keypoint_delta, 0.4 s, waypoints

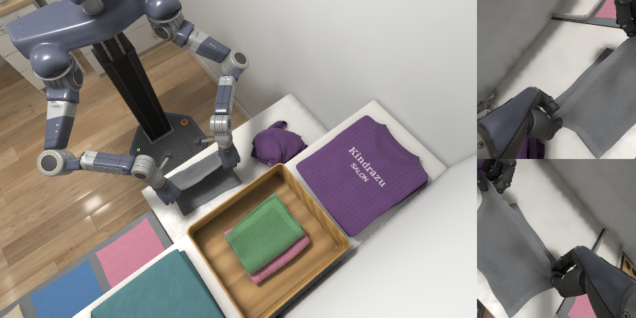R -276 1167 320, -19 97 16, 75 25 -61, 0, tips 16 44 122, 22 56 126, 4 55 124, -13 50 122, -28 52 109. L -62 1168 454, -9 97 23, -35 -25 90, 0, tips 15 -42 122, 21 -58 125, 4 -57 124, -13 -53 121, -28 -55 109. Base. Camera 1286, 0 93 37, 100 0 0

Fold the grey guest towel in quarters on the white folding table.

R524539469488493513486496512t501514494i498487495m500496498r500500500l500500500 L526538463491493515492496517t502486494i499509497m500503499r500500500l500500500 B500500500
